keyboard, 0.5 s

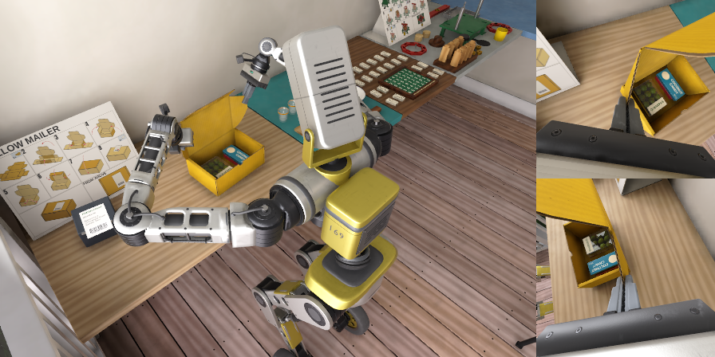R -98 801 1177, -44 83 -34, -59 2 81, 2. L -294 802 915, -3 83 55, 100 -1 6, 2. Base. Camera 1773, -1 72 69, 100 1 0

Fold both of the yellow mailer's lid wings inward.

R> d14 f1 s44 i2 e39 j1 x2 L> d44 f5 w10 i4 q37 j2 x2
